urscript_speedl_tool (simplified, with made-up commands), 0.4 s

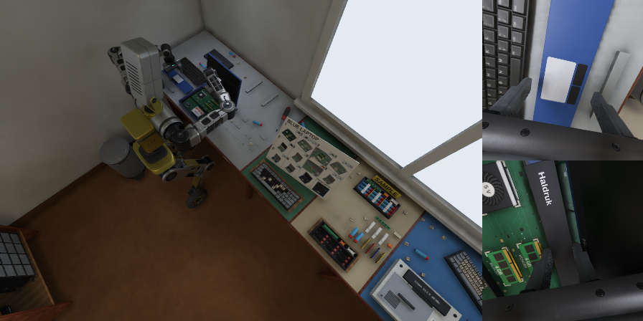R -192 1219 1040, 10 99 9, 74 -13 66, 31. L -493 1212 1215, 0 100 0, -75 0 -66, 89. Base. Camera 1268, -2 91 41, 100 2 0

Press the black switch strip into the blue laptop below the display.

right: speedl(in_tool([0.000, -0.002, 0.019, 0.00, 0.00, 0.00]), a=5)
right: rq_move(255)
left: speedl(in_tool([0.000, -0.001, 0.064, 0.00, 0.00, 0.00]), a=5)
left: rq_move(49)
set_base([0.000, 0.000, 0.000])
